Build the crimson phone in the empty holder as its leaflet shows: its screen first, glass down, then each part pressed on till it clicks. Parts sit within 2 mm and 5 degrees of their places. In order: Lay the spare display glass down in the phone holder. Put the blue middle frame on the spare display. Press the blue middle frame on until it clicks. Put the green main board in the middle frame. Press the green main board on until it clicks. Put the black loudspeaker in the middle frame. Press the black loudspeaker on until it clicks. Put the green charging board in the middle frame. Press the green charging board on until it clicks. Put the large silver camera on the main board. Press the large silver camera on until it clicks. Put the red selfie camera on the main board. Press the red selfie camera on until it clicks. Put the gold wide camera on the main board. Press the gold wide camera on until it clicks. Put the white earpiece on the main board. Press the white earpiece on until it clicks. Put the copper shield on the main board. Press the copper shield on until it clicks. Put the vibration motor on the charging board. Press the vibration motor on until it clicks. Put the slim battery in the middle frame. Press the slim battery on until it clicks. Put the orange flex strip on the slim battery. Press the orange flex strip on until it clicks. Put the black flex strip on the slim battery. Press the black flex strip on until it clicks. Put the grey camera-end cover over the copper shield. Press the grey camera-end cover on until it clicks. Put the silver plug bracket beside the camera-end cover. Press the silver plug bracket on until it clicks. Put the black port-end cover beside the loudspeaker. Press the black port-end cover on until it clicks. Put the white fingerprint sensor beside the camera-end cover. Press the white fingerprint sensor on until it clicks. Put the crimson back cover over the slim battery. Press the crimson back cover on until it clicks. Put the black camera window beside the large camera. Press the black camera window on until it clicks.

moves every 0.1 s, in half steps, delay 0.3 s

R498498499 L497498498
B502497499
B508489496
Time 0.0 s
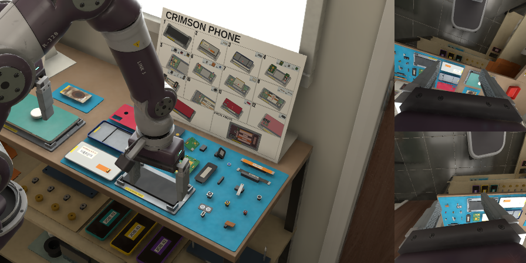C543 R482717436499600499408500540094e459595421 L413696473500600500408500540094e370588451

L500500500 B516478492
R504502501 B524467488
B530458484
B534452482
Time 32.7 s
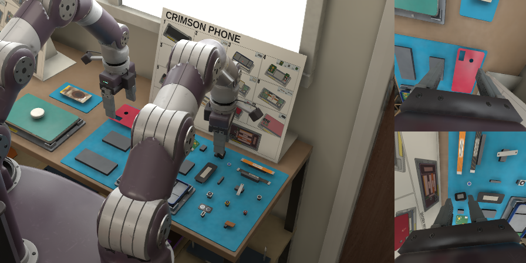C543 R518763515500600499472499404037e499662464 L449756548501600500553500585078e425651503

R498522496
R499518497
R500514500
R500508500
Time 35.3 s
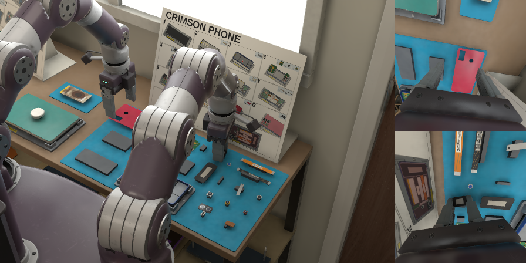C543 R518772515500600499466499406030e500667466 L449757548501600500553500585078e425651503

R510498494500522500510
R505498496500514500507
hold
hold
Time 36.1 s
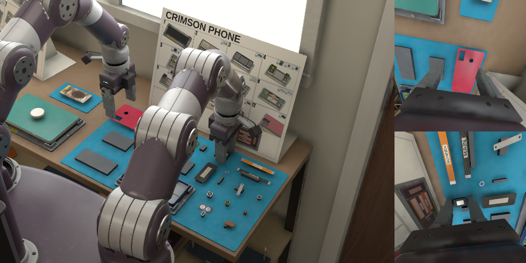C543 R521772514500600499449499414037e502667466 L449756548500600500553500585078e425651503

R498478499501494498500
R498492499500496500500
R498506499
R501516498
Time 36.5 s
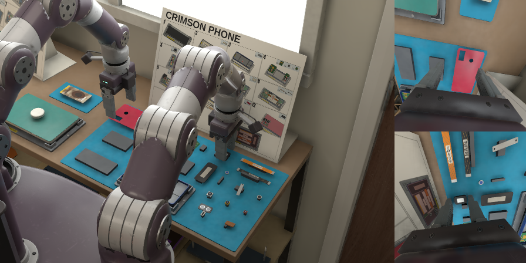C543 R520768514501600499451500413037e501665465 L449756548500600500553500585078e425651503

R501516498
R499510497
hold
hold
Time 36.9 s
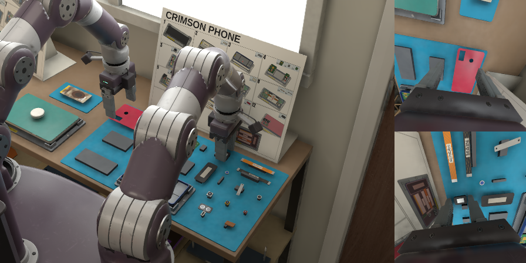C543 R520771514500600499452499412037e501667466 L449757548500600500553500585078e425651503

hold
R501498498500500500497
R501498498500500500496
hold
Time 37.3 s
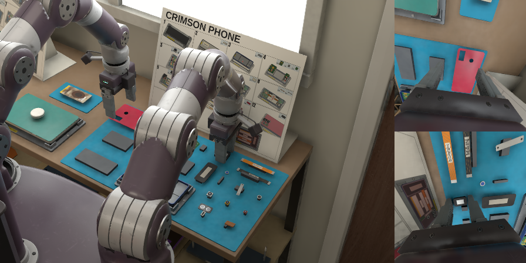C543 R520771514500600499452499412037e501667466 L449756548501600500553500585078e425651503

R498498499503500499497
hold
R499498497500500500497
R499498497
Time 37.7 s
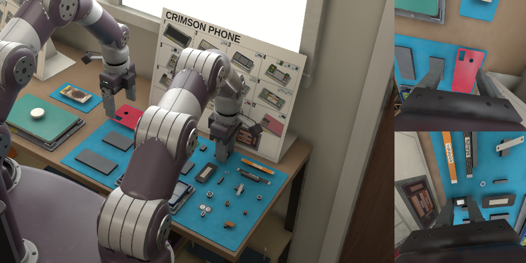C543 R520771514500600499452500412030e501667466 L449757548500600500553500585078e425651503

hold
R499498497500500500496
R499498497500500500509
hold
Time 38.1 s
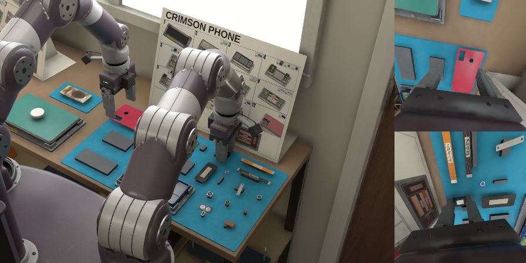C543 R520771514500600499452499412030e501667466 L449757548500600500553500585078e425651503

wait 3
R501472498
R497450494
R484450477
R468468456500502500500
R449478436
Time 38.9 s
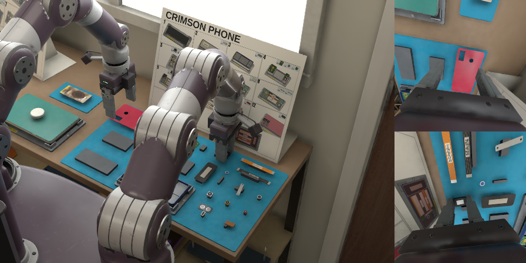C543 R520768514500600500452500412030e501663464 L449757548500600500553500585078e425651503

R438486420499502502500
R432492410497504501500
R431496409
R431500409497502501500
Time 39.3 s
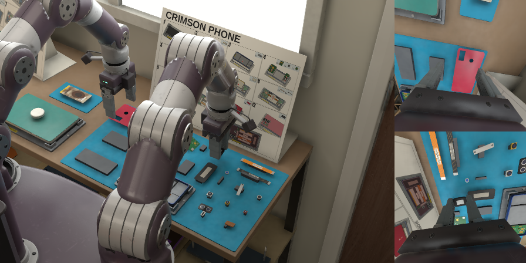C543 R513762504501600500451501413030e496651458 L449757548500600500553500585078e425651503

R432504410499502502500
R439508418499504502500e471474486 Le502504501
R448508430
R461508447
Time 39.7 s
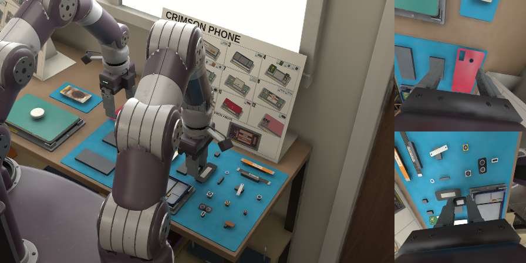C543 R498761486501600500449500414030e488642452 L449756548500600500553500585078e425651503

R473506466499502502500
R485502482
hold
hold
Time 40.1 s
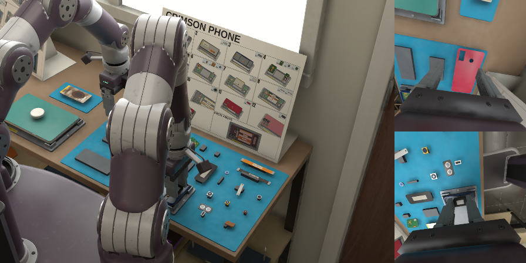C543 R488763474500600500448500415030e484639450 L449757548500600500553500585078e425651503

hold
R499502497500500500504
R499506497
R499508497
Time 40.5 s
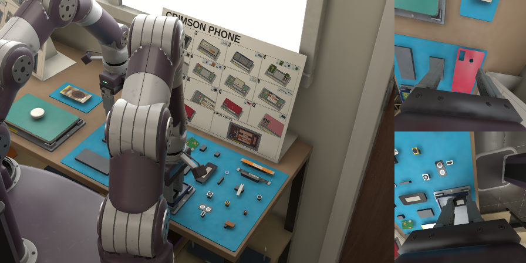C543 R487763473500600499447499415030e483639450 L449757548500600500553500585078e425651503

R501508498
hold
R501502498500500500510
R499500497500500500506
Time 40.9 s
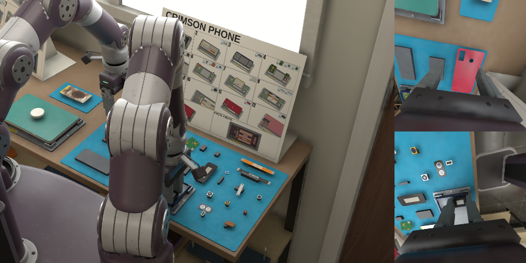C543 R487765472500600499447499415030e483641451 L449756548501600500553500585078e425651503

hold
R499494497
R499492497
R496494500
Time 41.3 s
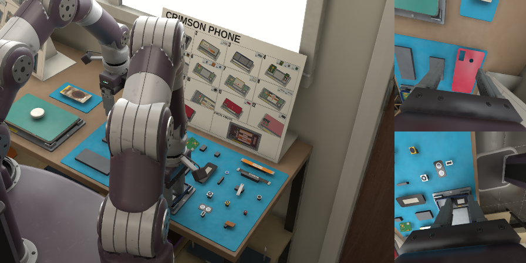C543 R487765472500600499447499415036e483641452 L449757548501600500553500585078e425651503

R492496502
hold
R497498501
hold
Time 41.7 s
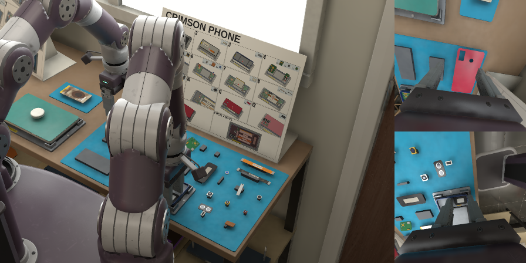C543 R487764472500600499447499415036e483640451 L449756548500600500553500585078e425651503

R499500497500500500465
hold
R499498497
hold
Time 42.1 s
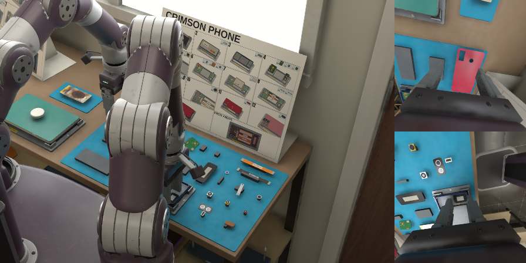C543 R486764473500600499447499415024e483640451 L449757548501600500553500585078e425651503

R501500498
R501506498
R499510497
R498512499
R498510499
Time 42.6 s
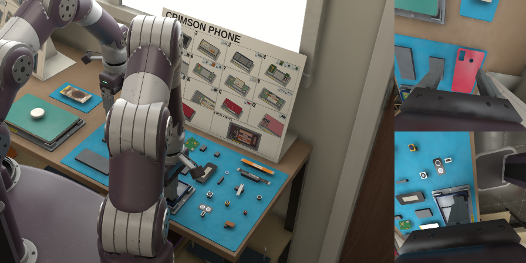C543 R486765473500600499447499415000e483641452 L449756548501600500553500585078e425651503

R498514499
hold
hold
R499502497
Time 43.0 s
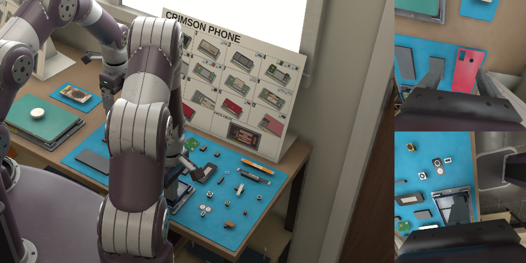C543 R486766473500600499447499415000e483642452 L449756548501600500553499585078e425651503

R501490503
R506482522504500505500
R512476546509500512540
R520480572512502516540
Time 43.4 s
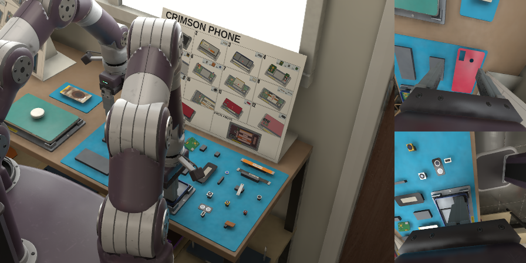C543 R486766473500600499447499415000e483642452 L449757548500600500553500585078e425651504

R527484592512502519540
R530488603514502520512
R530492603514502520500
R528496602514502520500
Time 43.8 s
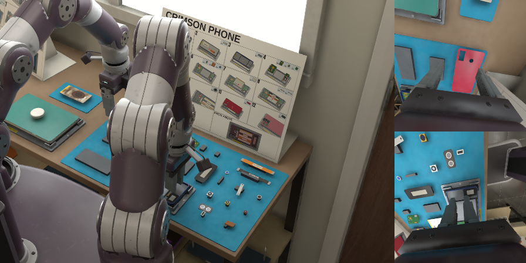C543 R488762482493600504447500415035e486641452 L449756548501600500553499585078e425651503

R529500600514502520500
R526504591515502518500
R522506578515502518500
R515506557515502518500
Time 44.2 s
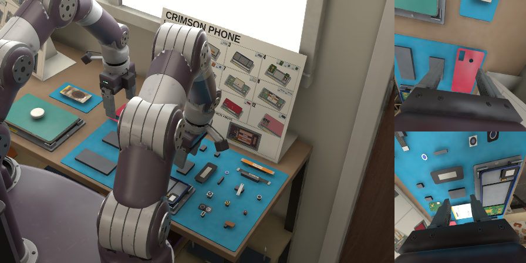C543 R495761503480597512445499416047e494649456 L449756548501600500553499585078e425651503

R511506537513504514500
R506504517507502508500
R501500505
R498500499502500501500
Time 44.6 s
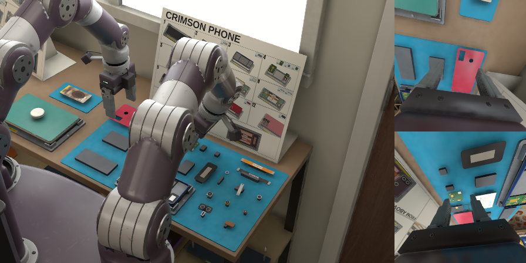C543 R500763521466591522444500417047e501661462 L449757548501600500553500585078e425651503

hold
hold
R496506500501502498500
R493514500
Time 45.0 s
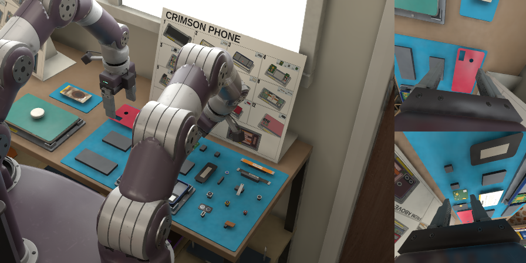C543 R500764522464590524444500417047e502662462 L449756548501600500553500585078e425651503

R492518502500502500500
R492516502
R492516502
R492516502
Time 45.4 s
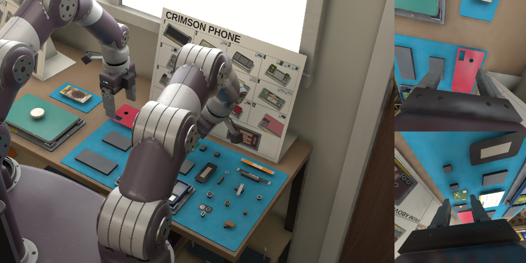C543 R499766523465590525443500418047e502664463 L449756548500600500553500585078e425651503

R495512501
R497508501
R498504499
hold
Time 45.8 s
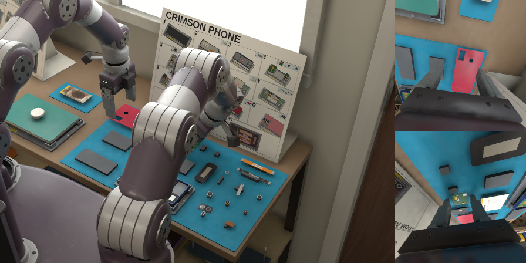C543 R498769524465590525443500418047e501667464 L449756548500600500553500585078e425651503

hold
R499498497500500500497
R499498497500500500496
hold
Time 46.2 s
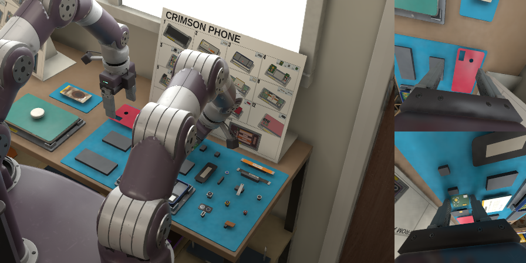C543 R498770524465590525443500418047e501667464 L449756548501600500553500585078e425651503

R499498497500500500497
hold
R499498497500500500497
hold
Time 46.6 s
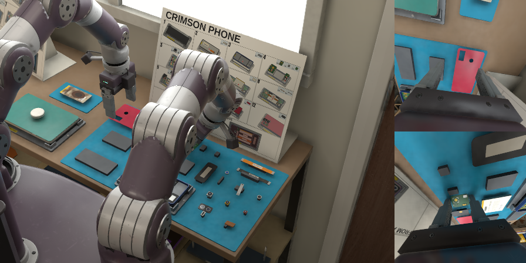C543 R498770524465590525443500418040e501667464 L449757548500600500553500585078e425651503

hold
R498498499500500500496
R500498500500500500509
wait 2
R499498497
hold
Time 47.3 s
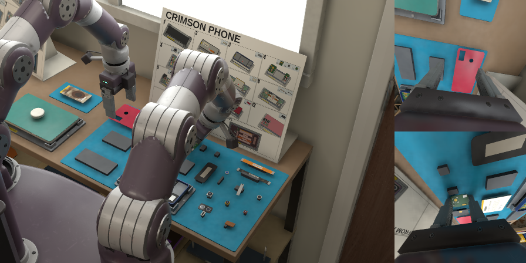C543 R498770524465590524443500418039e501667465 L449756548501600500553500585078e425651503

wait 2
R499476497
R500456493501500498500
R496456472497498494500
R489472443491498488500
R483482414486498480500
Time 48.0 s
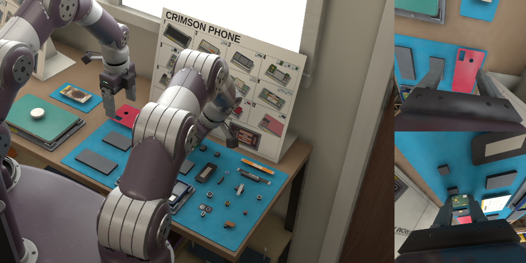C543 R498767524465590525443500418039e500664463 L449757548500600500553500585078e425651503

R481488394484498477500
R480496384482496476500
R481502382481496477500
R482508392481496477500
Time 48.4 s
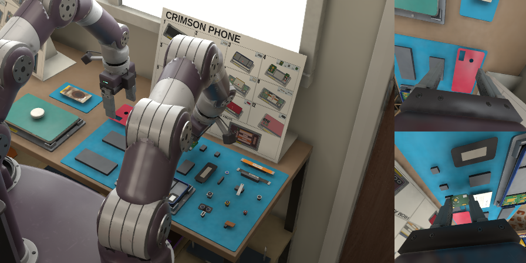C543 R495762511474595519444501417039e495651457 L449757548500600500553500585078e425651503

R486512409482498476500
R490510429484498479500
R493506452487498483500
R498502476493498489500
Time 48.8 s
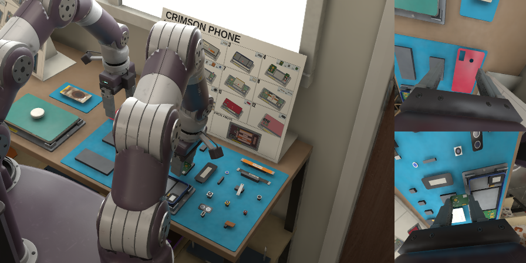C543 R491762489490599507446500416039e488643453 L449756548500600500553500585078e425651503

hold
R499500497
hold
R499500497500500500504
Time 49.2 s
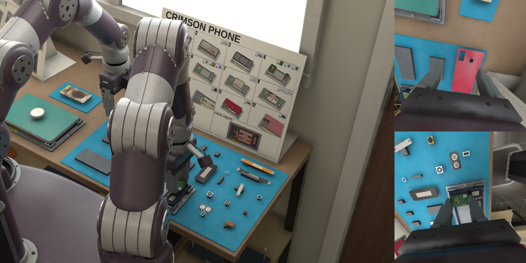C543 R490764481500600500447500415039e485642453 L449757548500600500553500585078e425651503

R499500497
R499504497
R499506497
R499504497
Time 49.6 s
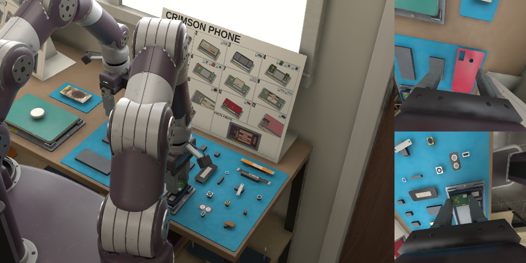C543 R490764481500600500447500415039e485642453 L449756548501600500553500585078e425651503

R499502497
R499502497499500502510
R499500497499500502506
R501498498500500500500
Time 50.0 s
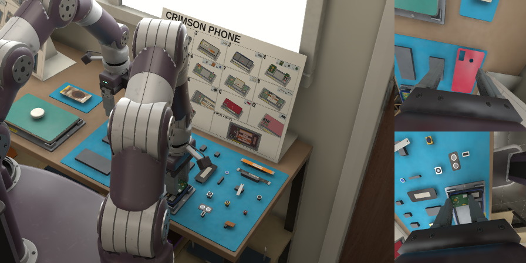C543 R490765481500600500447500415039e485643453 L449757548501600500553500585078e425651503

R501494498
R501492498
R504494500
R509496505
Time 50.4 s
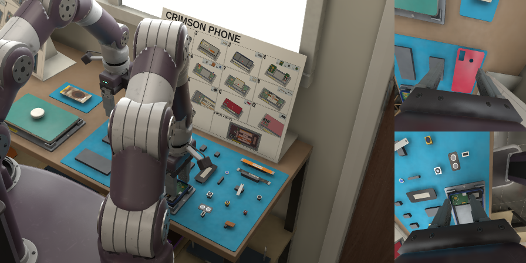C543 R490765481500600499447499415045e485643453 L449757548501600500553500585078e425651503

R507498504
hold
hold
R501498498500500500460
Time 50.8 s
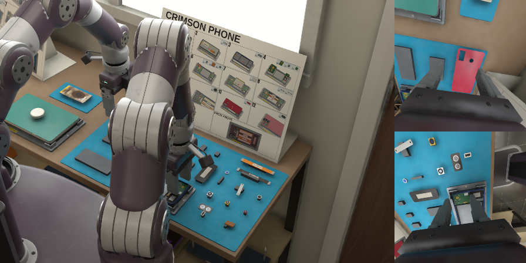C543 R491764482500600499447499415045e485643453 L449756548501600500553500585078e425651503

R501498498500500500460
R501498498500500500471
hold
R499504497
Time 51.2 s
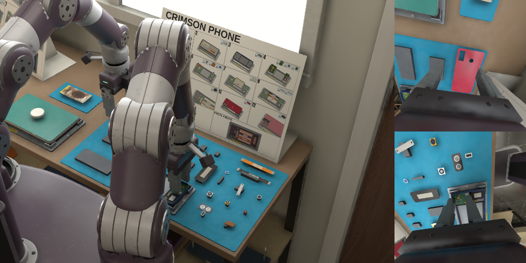C543 R491764482500600499447499415000e486643453 L449756548501600500553500585078e425651503

R499512497
R499516497
R500516500
R500514500
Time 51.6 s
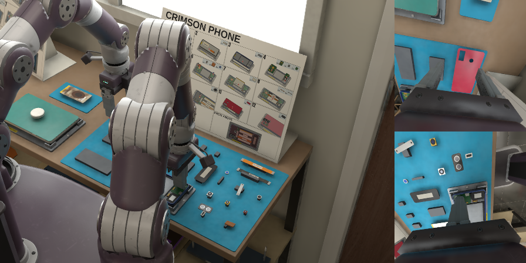C543 R491765482500600499447499415000e486643453 L449756548501600500553500585078e425651503

R501518498
R501520498
hold
hold
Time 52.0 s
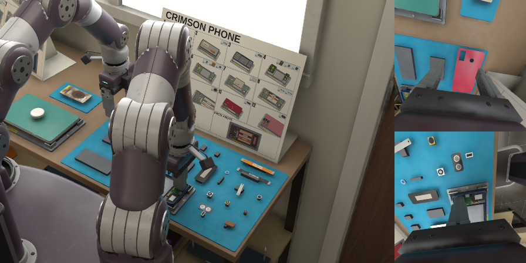C543 R491767482500600499447499415000e486645455 L449756547501600500553499585078e425651504

R501502498
R504488498
R521478496
R542474492501500498520
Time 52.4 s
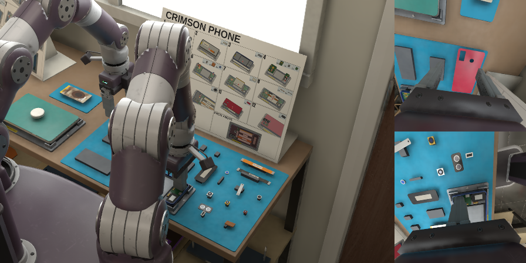C543 R491767482500600499447499415000e486645455 L449756548501600500553499585078e426651504

R558484488
R564494489
R555502493
R538502494
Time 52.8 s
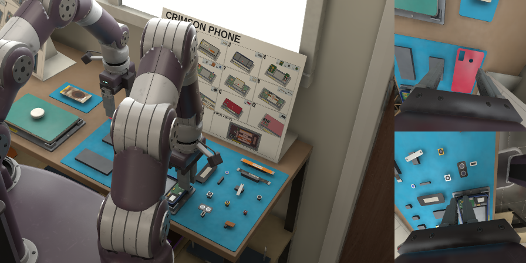C543 R499763481500600499447500415020e490642452 L449756548501600500553499585078e425651503

R519500495
hold
hold
hold
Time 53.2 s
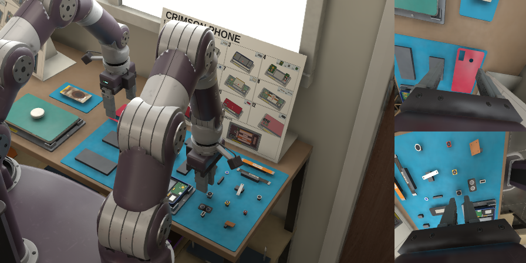C543 R507763479500600499447499415020e496643451 L449757548500600500553500585078e425651503

R506510494
R512522491
R511526493
R506522494
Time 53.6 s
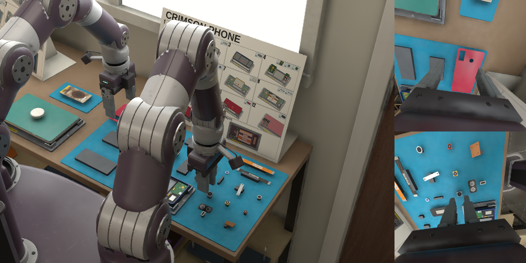C543 R507763479500600499447500415020e496643450 L449756548501600500553500585078e425651503

R502514497
R499508497
hold
hold
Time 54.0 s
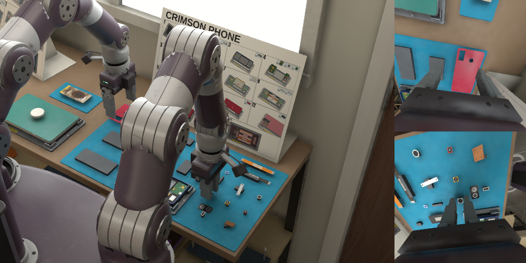C543 R509768478500600499447499415020e498646452 L449756548500600500553500585078e425651503

hold
R501500498500502500497
R501500498500502500496
hold
R498498499500498500497
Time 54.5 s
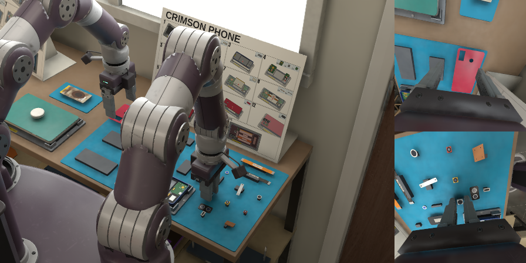C543 R509769478500600499447499415020e498647453 L449756548500600500553500585078e425651503

hold
R498498499500500500497
hold
hold
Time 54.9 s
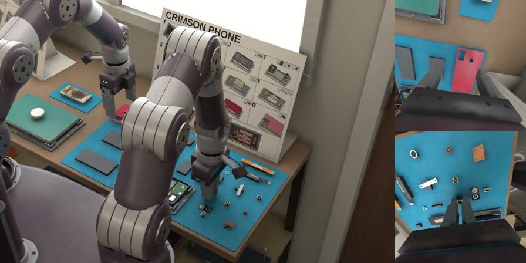C543 R509769478500600499447499415013e498647453 L449756548500600500553500585078e425651503

R499488497502500501496
R499472497502500501509
R486464501500500500500
R462468506
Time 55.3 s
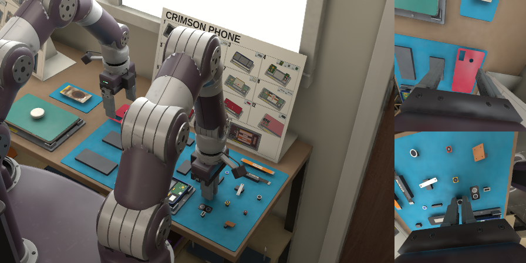C543 R509769478500600499447499415013e498647453 L449756548500600500553500585078e425651503

R434476510
R411482518
R396488520
R388494521
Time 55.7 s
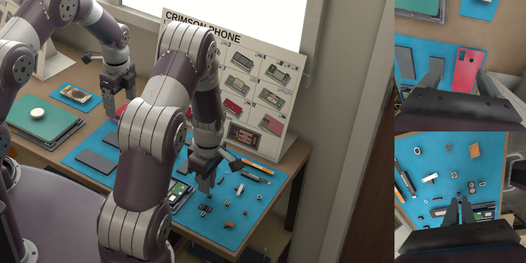C543 R504763479500600499447500415013e492642451 L449756548500600500553500585078e425651503

R390498522
R388502521
R396506520
R407508517
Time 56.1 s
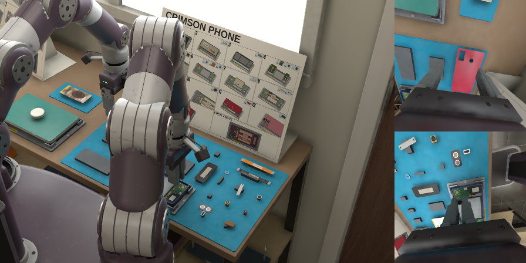C543 R486761483501600499447500415013e482641452 L449756548500600500553500585078e425651503

R426508515
R447506508
R468504502501500503500
R488500500
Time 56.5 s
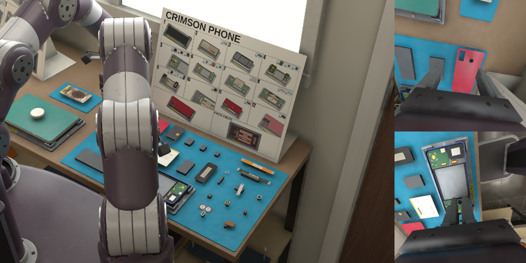C543 R464762489501600499447500415013e466644455 L449757548501600500553500585078e425651503

hold
R501498498
hold
R499500497500500500505
